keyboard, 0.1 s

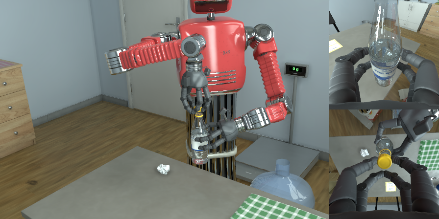R 85 488 1219, 0 100 0, 76 0 -65, 23, tips 18 -19 146, 18 21 146, -18 3 145, -18 -6 145. L 98 620 1234, -94 33 1, 1 -1 100, 47, tips 18 32 145, 18 -31 146, -18 -32 146, -18 34 146. Camera 1521, -2 37 93, 100 6 0

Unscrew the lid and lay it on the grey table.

R> a10 s3 k1 e3 x15 L> x15
